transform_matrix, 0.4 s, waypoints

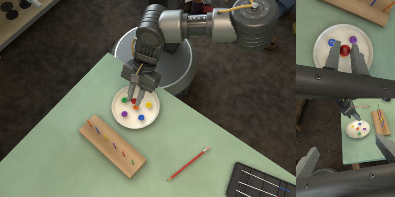R 440 -109 310, 14 88 -46, 99 -15 2, 110. L 567 212 95, 50 -5 -86, -11 -99 0, 21. Camera 885 442 929, -37 -21 -91, -44 90 -2
right matrix: 0.054 0.988 0.144 0.440 0.457 -0.153 0.876 -0.109 0.888 0.019 -0.460 0.310; gripper: 0.110
left matrix: 0.858 -0.110 0.502 0.567 -0.098 -0.994 -0.052 0.212 0.505 -0.005 -0.863 0.095; gripper: 0.021

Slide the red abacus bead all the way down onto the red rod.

left matrix: 0.859 -0.086 0.504 0.710 -0.074 -0.996 -0.044 0.259 0.506 0.001 -0.863 0.110; gripper: 0.015
